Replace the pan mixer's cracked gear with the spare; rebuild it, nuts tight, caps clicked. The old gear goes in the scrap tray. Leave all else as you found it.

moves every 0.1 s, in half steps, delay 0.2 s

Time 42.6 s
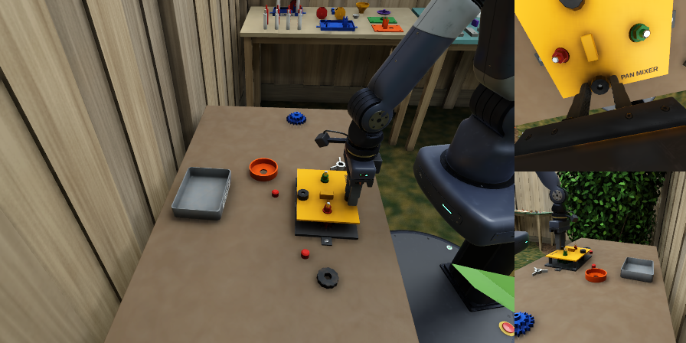C540 R549643391500600500507500600034e586509399

R501500502500584500500
R501500502500602500500
R501498502500604500500
R500498500500606500500
R500500500500604500500
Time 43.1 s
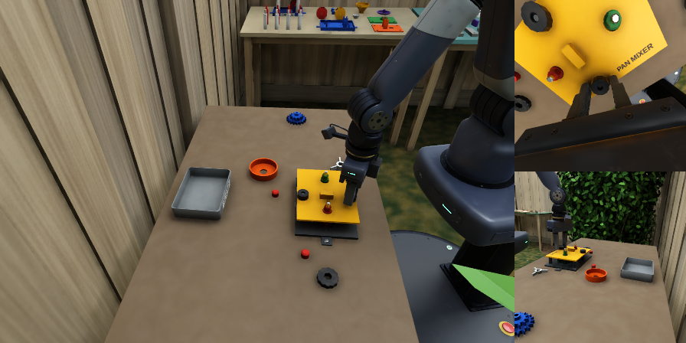C540 R549643391500600500563500578034e586509399

R501500502500604500500
R501500502500604500500
R503500501500606500500
R502500499500606500500
R500498500500604500500
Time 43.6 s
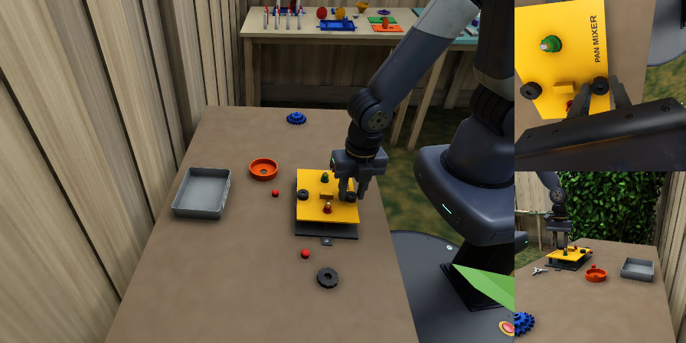C540 R549643391500600500600500490034e586509399

R500498500500604500500
R501498502500604500500
R501500502500604500500
R501500502500606500500
R500500500500606500500
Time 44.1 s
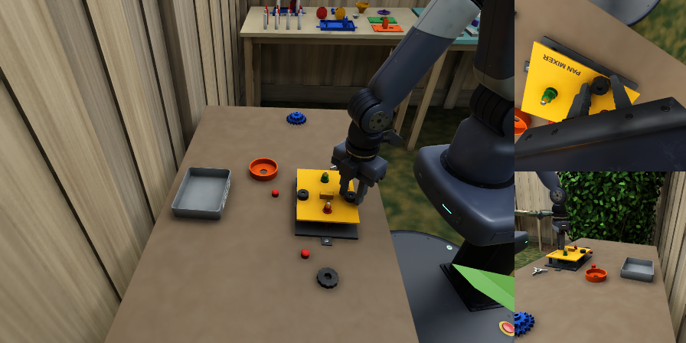C540 R549643391500600500556500417034e586509399

R500498500500604500500
R500500500500604500500
R501500502500604500500
R501500502500604500500
R501498502500604500500
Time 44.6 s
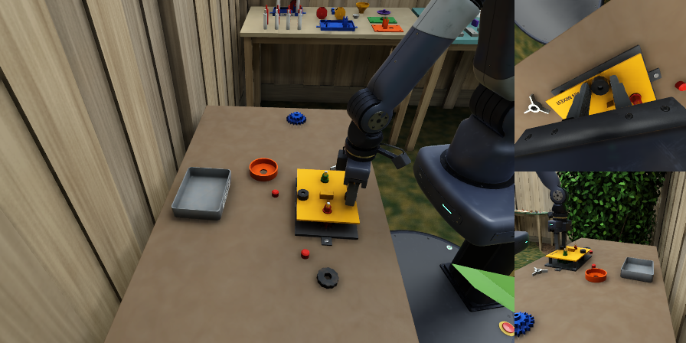C540 R549643391500600500462500408034e586509399

R500498500500606500500
R500500500501606502500
R503500501501604502500
R503500501500604500500
R500498500500604500500
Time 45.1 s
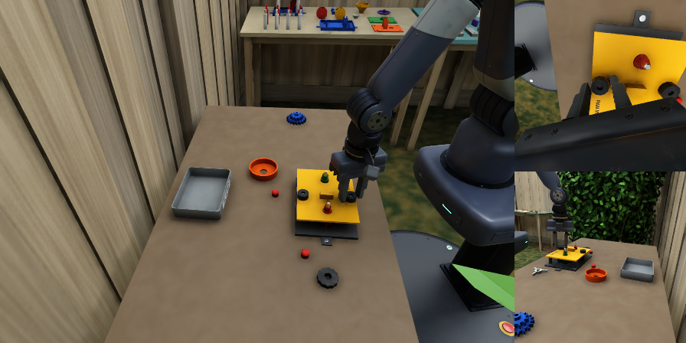C540 R549643391500600500400500490034e586509399

R500498500500606500500
R501500502500598500500
R501500502500562500500
hold
hold
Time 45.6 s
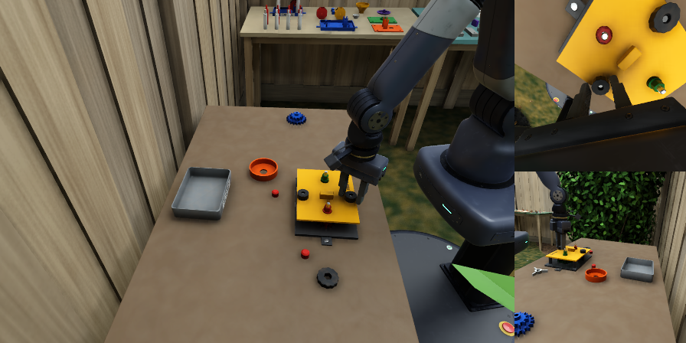C540 R549643391500600500432500573034e585509399

R501500502500500500500
R501500502500500500466
hold
hold
hold
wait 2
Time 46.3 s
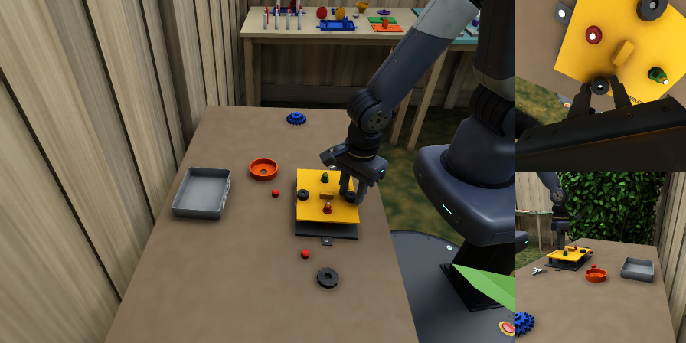C540 R549643391500600500435500576031e585509399

R500498500500492500500
R500498500500456500500
R500498500500418500500
R500498500500398500500
R502498499498394501500
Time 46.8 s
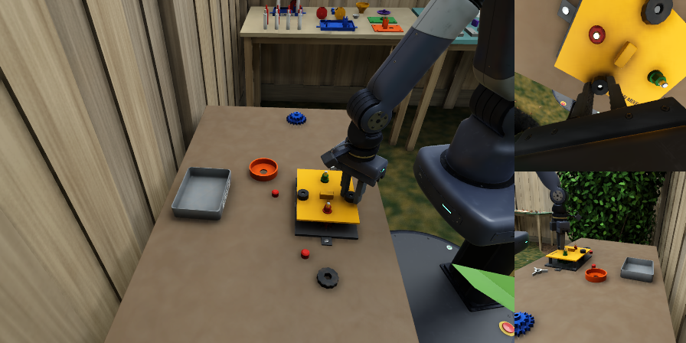C540 R549643391500600500420500559025e585509399

R502498499498394501500
R502498499498396501500
R502498499499396498500
R502498499499394498500
R502498499497394499500
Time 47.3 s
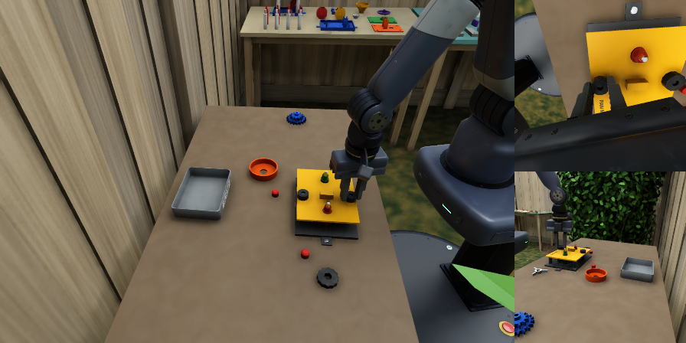C540 R549643391500600500403500476025e586509399

R502498499499394498500
R502498499499394498500
R503498501499396498500
R503498501499394498500
R503498501499396498500
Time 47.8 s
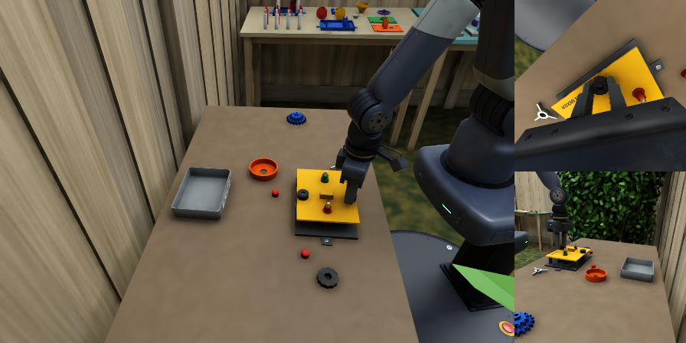C540 R549643391500600500476500403025e586509399

R503498501499396498500
R503498501499396498500
R503498501499396498500
R503498501499396498500
R503498501501394497500
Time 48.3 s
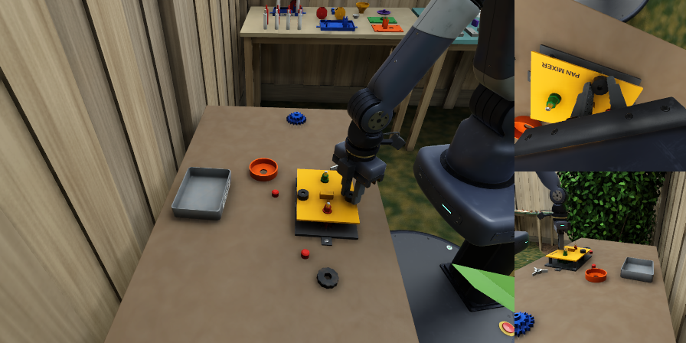C540 R549643391500600500560500420025e586509399

R503498501501396497500
R503498501499394498500
R503498501500396500500
R501498502500396500500
R501498502499394498500
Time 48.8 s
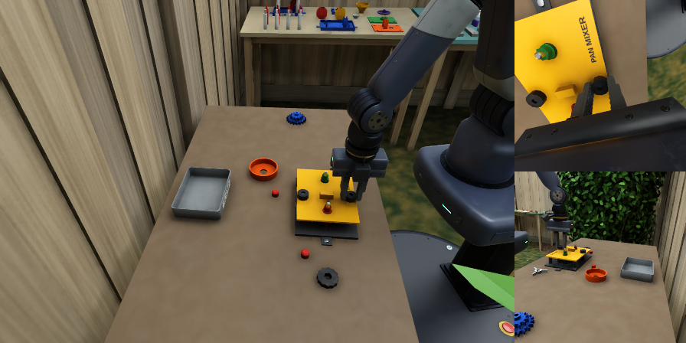C540 R549643391500600500600500505025e586509399

R501498502500394500500
R501498502500394500500
R501498502500396500500
R501498502500402500500
R501498502500438500500
